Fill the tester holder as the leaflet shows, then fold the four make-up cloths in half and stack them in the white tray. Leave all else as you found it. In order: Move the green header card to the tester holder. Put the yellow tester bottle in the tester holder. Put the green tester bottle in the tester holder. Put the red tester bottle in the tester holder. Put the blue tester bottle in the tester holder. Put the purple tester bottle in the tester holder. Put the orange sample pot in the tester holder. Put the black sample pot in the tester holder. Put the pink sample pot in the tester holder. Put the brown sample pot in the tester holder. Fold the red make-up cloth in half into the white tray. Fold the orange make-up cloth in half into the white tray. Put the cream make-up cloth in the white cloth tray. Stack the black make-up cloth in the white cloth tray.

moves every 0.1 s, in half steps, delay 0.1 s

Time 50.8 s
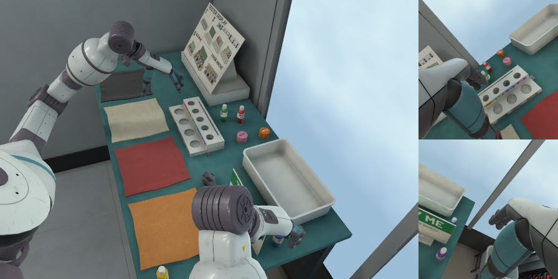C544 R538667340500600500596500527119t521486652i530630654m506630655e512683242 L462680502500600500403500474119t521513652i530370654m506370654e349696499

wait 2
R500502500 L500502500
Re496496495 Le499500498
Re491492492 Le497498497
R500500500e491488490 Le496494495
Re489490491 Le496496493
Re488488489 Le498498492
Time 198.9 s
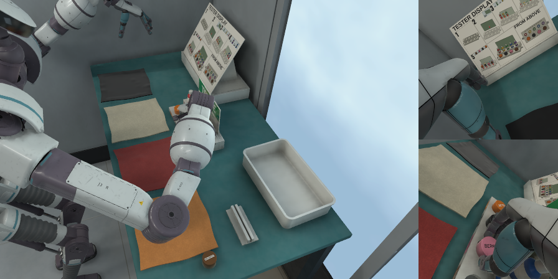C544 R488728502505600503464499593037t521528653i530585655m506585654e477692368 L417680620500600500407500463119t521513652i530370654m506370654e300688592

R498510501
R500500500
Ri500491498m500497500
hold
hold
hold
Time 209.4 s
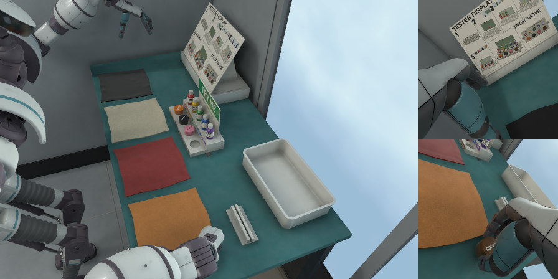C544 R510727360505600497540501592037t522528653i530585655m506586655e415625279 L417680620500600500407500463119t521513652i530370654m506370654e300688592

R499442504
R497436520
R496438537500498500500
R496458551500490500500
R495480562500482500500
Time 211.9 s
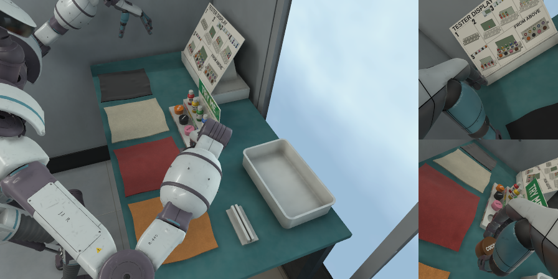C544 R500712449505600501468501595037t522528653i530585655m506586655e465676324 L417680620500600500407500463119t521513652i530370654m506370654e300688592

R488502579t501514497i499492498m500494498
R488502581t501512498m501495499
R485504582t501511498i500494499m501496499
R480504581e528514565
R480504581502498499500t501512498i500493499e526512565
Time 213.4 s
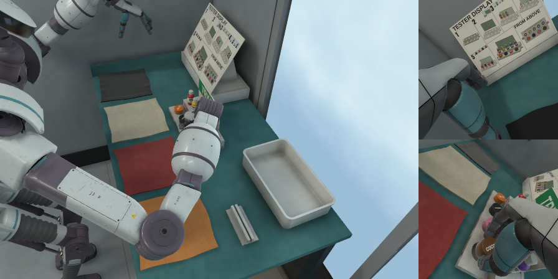C544 R495723484506600501463501593037t522528654i530585655m505586654e475688354 L417680620500600500407500463119t521513652i530370654m506370654e300688592

R498504499
R496506499501500498500
R496508499
R498508501
hold
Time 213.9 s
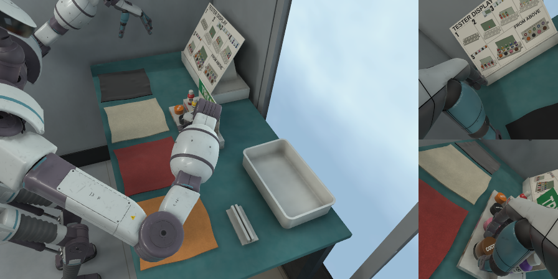C544 R494724484507600502464501593037t521528654i530585655m505586654e475688353 L417680620500600500407500463119t521513652i530370654m506370654e300688592

R500504500
R500504500
hold
R500506500
R500508500
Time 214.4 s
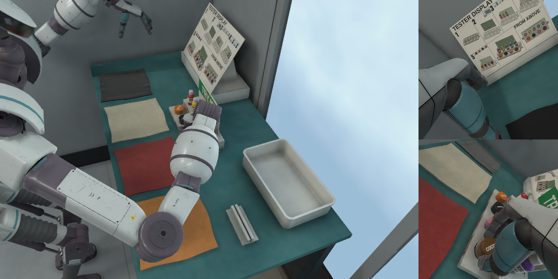C544 R494725484507600502463501593037t521528654i530585655m505586654e474689353 L417680620500600500407500463119t521513652i530370654m506370654e300688592

R500510500
R500510500
R498510501
R498510501
R500510500
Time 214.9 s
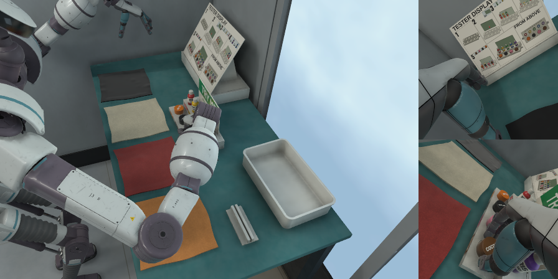C544 R494728484507600502463501593037t521528654i530585655m505586654e474690353 L417680620500600500407500463119t521513652i530370654m506370654e300688592

R499510498
R500500500t501511498
Rt501512498
hold
hold
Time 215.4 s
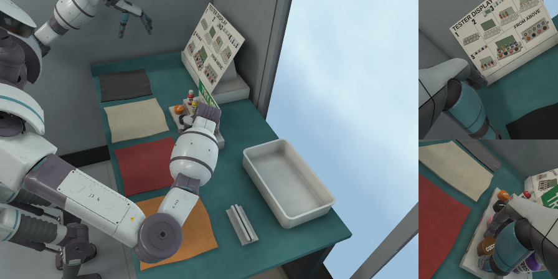C544 R494728484507600502463501593037t521528654i530585655m505586654e474690353 L417680620500600500407500463119t521513652i530370654m506370654e300688592

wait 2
Rt501508498i500495499m500497499
Rt500502500i500499500m500499500
Rt500499500i500501500m500501500
hold
Ri500501500m500501500
Rt500499500i500502500m500501500
Rt500497500i500504500m500504500
hold
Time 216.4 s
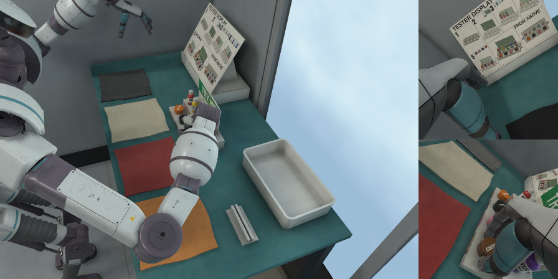C544 R494728484507600502464501593042t521525654i530587655m505587655e474690353 L417680620500600500407500463119t521513652i530370654m506370654e300688592

R500500500t500498500i500503500m500504500
Rt501500500i500501500m500504500
Rt500501500
Ri500499500
Rm500504501
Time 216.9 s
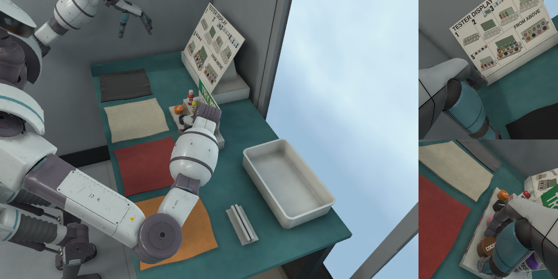C544 R494728484507600502464500593045t521524654i530589655m505589654e474690353 L417680620500600500407500463119t521513652i530370654m506370654e300688592

hold
hold
R500494500
R500486500
R500476500
R498468501m501500500
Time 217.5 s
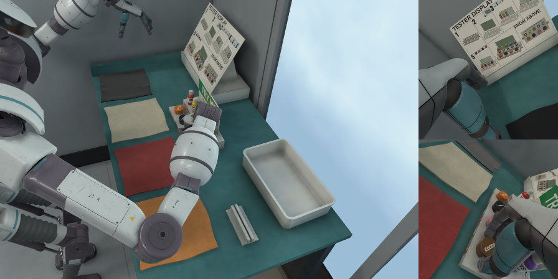C544 R494725484507600502464500593046t521524654i530589655m505593655e474689353 L417680620500600500407500463119t521513652i530370654m506370654e300688592

R496462495t500501500i500501500m501498500
R493460490500502500500
R487464483500510500500m500498500
R479470479499516502500t500501500
R476474476499518502500
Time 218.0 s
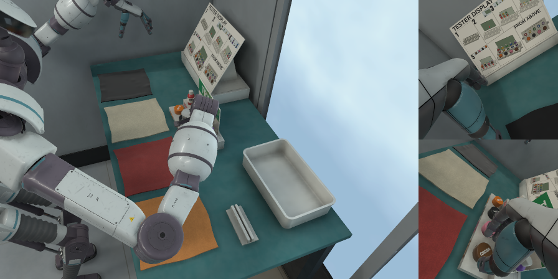C544 R491716481507600501469501595045t521525654i530590655m506591655e474686349 L417680620500600500407500463119t521513652i530370654m506370654e300688592

R476472476501518502500
R476472476500516500500
R476474476501516502500
R479476477501514502500
R481478478501512502500
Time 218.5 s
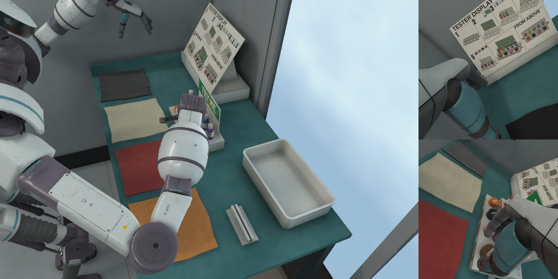C544 R485710475506600501484500599044t521526654i530590655m506590655e472683341 L417680620500600500407500463119t521513652i530370654m506370654e300688592

R485482484498510501500
R490488488498508501500
R494494493
hold
R500500500
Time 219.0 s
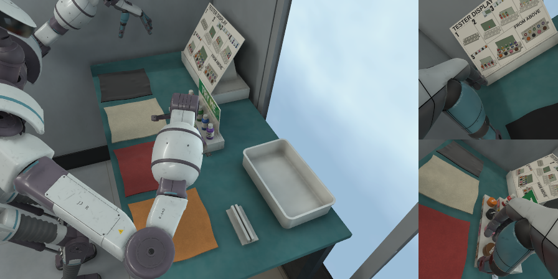C544 R483707472506600500489501599044t521526654i530590655m506590655e471682338 L417680620500600500407500463119t521513652i530370654m506370654e300688592

hold
hold
R501500502
R499500504 B499499500
R500500506 B499497500
R500500506e504496505 B499496500
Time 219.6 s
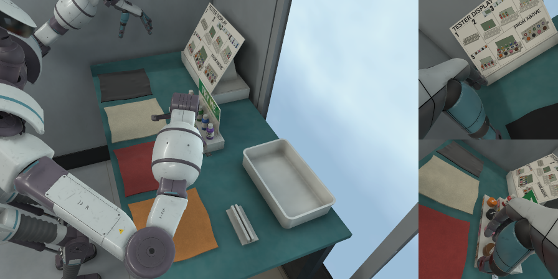C544 R483707472505600500489501599044t521526654i530590655m506590655e472682339 L417680619500600500407500463119t521513652i530370654m506370654e300688591

R500500508e506496507 B498495500
R501500512 B498495500
R498500515 B497494499
R499500517 B497493499
R499502519 B497492499
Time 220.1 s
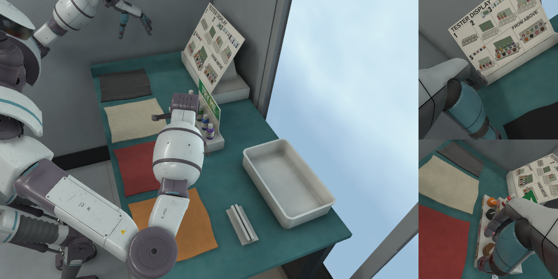C544 R483707472505600500489501599044t521526654i530590655m506590655e473682338 L417680616500600500407500463119t521513652i530370654m506370654e301688588

R501500518 B497491500
R502500522 B496490500
R501500525 B495489500
R499498525 B495488499
R500498527 B495488499
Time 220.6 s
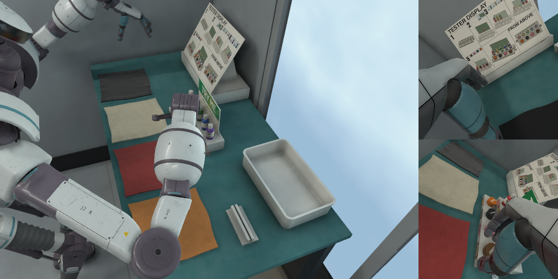C544 R483707472505600499489501599044t521526654i530590655m506590655e475683339 L417680611500600500407500463119t521513652i530370654m506370654e301688583

R500500529 B495487499
R501502531 B495487500
R501500531 B494486500
R500500534 B494485499
R498500534 B494485499
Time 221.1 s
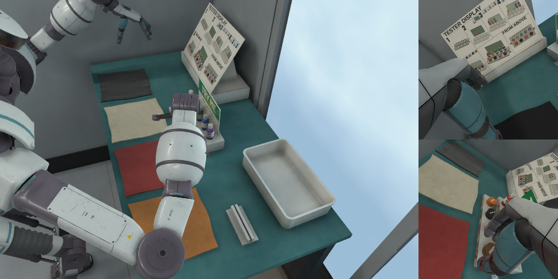C544 R483707472505600499489501599044t521526654i530590655m506590655e477684339 L418680603500600500407500463119t521513652i530370654m506370654e301688575

R500500534 B494484499
R503500537 B493484499
R501498537 B493484499
R501498537 B493484499
R499500538 B493483499
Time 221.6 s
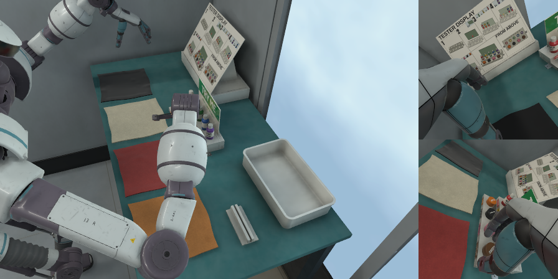C544 R483707472505600499490501599044t521526654i530590655m506590655e479685339 L418680594500600500407500464119t521513652i530370654m506370654e302688567

R499502538e508498533 B493483499
R501502537 B493483500
R501500537 B493483500
R501500539 B493483499
R501498537502498499500 B493483499
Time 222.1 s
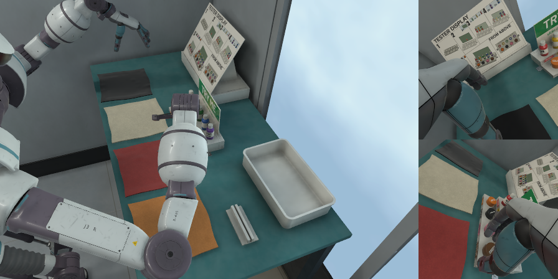C544 R483707472505600499490501599044t521526654i530590655m506590655e481685339 L419680584500600500407500464119t521513652i530370654m506370654e302688557

R501500537 B494483499
R501500537 B494484499
R501500537 B494484499
R500500535 B493484499
R498500534 B493485500
